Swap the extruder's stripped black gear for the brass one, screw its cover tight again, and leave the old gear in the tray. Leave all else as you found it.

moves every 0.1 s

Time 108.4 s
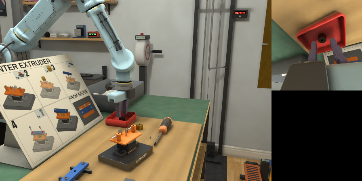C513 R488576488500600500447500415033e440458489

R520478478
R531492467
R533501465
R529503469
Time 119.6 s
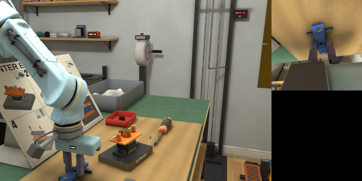C513 R460583391501600500594500467021e403486430

hold
hold
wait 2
R500491500
R500481500
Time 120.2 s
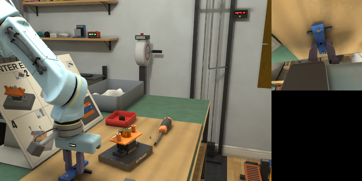C513 R460582391500600500594500467021e403485430

R501473501
R503469503500501501500
R508466507500502501500
R515466513500503500500
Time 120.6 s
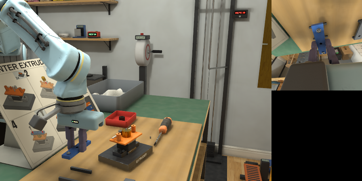C513 R462566393500600500594500465021e403477434

R525471521500505500500
R534476529500507500500e518488516
R539479533500508500500
R540480534500508500500
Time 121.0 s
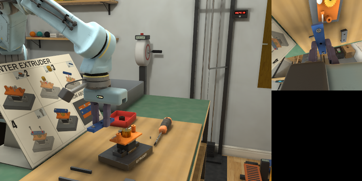C513 R477556406500600500589500455021e410471441

R539482533500507500500
R535486530501507500500
R523497520
R511508509500502500500
